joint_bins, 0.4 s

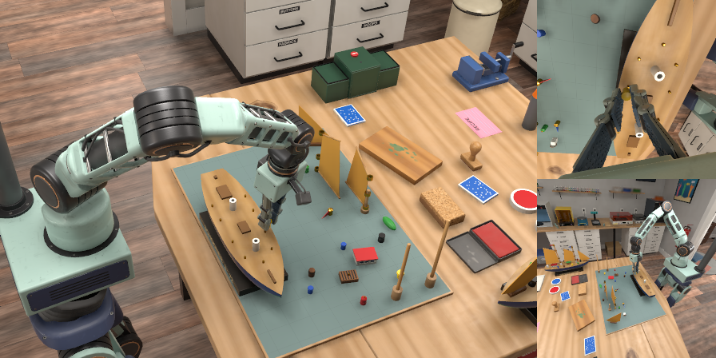R joints -113 -43 -116 117 -38 53 86, 419 -80 137, -6 16 -99, -93 -37 0, 15. Torso joints 440. Base. Camera -90 -999 1254, 35 64 -69, 89 -46 3

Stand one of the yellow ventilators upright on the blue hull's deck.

128 128 126 131 126 124 130 0 128 128 128 128
